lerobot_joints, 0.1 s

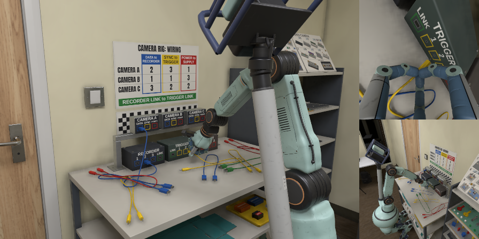R joints 4 0 120 12 9 47, 523 -32 888, 62 -2 -79, 36 -88 31, 2, tips 0 -9 133, 6 4 130, -8 6 134. Torso joints 91. Base. Camera -403 773 1296, 77 -61 -20, -62 -79 0
{"j1.pos": 4.2, "j2.pos": -0.3, "j3.pos": 120.1, "j4.pos": 12.1, "j5.pos": 9.5, "j6.pos": 47.0, "grip.pos": 1, "thumb_x.pos": 0.0, "thumb_y.pos": -9.2, "thumb_z.pos": 133.1, "index_x.pos": 6.4, "index_y.pos": 3.9, "index_z.pos": 129.9, "middle_x.pos": -7.7, "middle_y.pos": 6.3, "middle_z.pos": 133.7, "t1.pos": 90.9, "forward.pos": 0.0, "left.pos": 0.0, "turn_left.pos": 0.0}

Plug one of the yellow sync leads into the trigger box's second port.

{"j1.pos": 4.3, "j2.pos": -0.3, "j3.pos": 120.2, "j4.pos": 12.4, "j5.pos": 9.4, "j6.pos": 46.7, "grip.pos": 0, "thumb_x.pos": 0.0, "thumb_y.pos": -5.3, "thumb_z.pos": 130.7, "index_x.pos": 6.3, "index_y.pos": 3.8, "index_z.pos": 130.5, "middle_x.pos": -2.7, "middle_y.pos": 1.3, "middle_z.pos": 129.4, "t1.pos": 90.9, "forward.pos": 0.1, "left.pos": 0.0, "turn_left.pos": 0.0}
